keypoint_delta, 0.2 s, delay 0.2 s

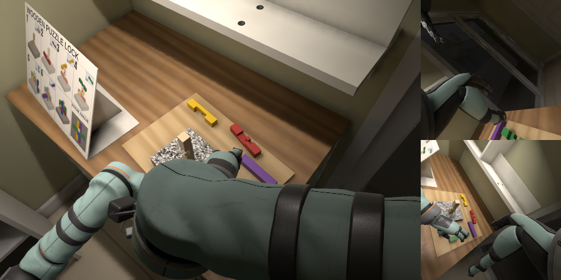R -13 408 175, 0 100 0, 35 0 94, 81, tips 13 -10 103, 18 89 104, 3 90 105. L -33 603 230, 56 83 1, -83 56 -1, 46, tips 13 -10 104, 18 -68 105, 4 -69 105. Base. Camera 1507, -5 84 55, 100 6 0

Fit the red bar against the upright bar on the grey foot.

R498500501 L499500501495503500503498500t500500500i500500500m500500500 B510616394
